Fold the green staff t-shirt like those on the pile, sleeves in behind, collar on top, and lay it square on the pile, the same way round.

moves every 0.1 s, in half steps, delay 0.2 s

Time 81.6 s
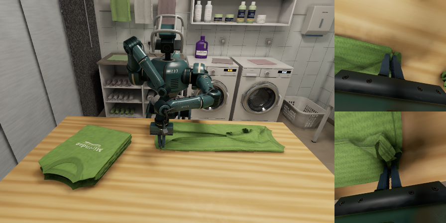C527 R501655500499600499400499503007e457545525 L499655446499600500400499503007e565602484

hold
R503496500 L504498499
R503486500e482500496 L506488498
R503476500e473500496 L506478498
R503472500500500500495 L504470499500500500500
R504468499 L504468502
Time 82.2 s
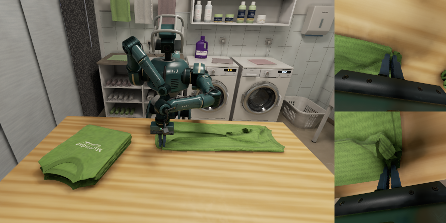C527 R502653500500600500400500503006e455544525 L500653446500600500400500503006e565602484

R506466498501500502500 L506466501501500502500
R507464499 L507464499
R507464499501500502500 L507464499500500503500
R507462499501500504500 L509462498500500503500
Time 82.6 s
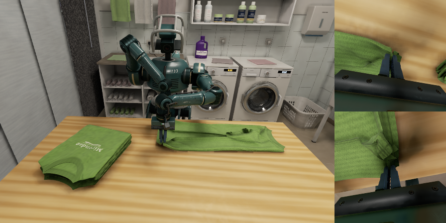C527 R503646500499600500400499503004e452543526 L501646446499600501400499503006e566599484

R510462500501500504500 L512462498501500504500
R511462501499500506500 L512462498499500506500
R513462500499500506500 L513462500499500506500
R516462500501500504500 L514460499501500504500
